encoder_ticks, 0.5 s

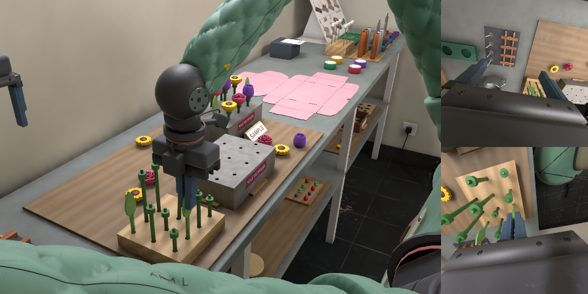R joints 149 3 -124 118 -36 52 -19, 505 151 126, 0 0 -100, -100 -7 0, 4. L joints 128 49 -110 93 114 -98 41, 781 335 260, 0 0 -100, 0 -100 0, 110. Torso joints 469. Camera 102 621 565, 51 -72 -47, -82 -58 0
3746,2088,638,3390,1639,2636,1831,4,3503,2608,792,3108,3346,935,2517,110,469

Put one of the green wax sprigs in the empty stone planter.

3779,2153,686,3341,1678,2766,1796,0,3503,2608,792,3107,3345,935,2516,110,469
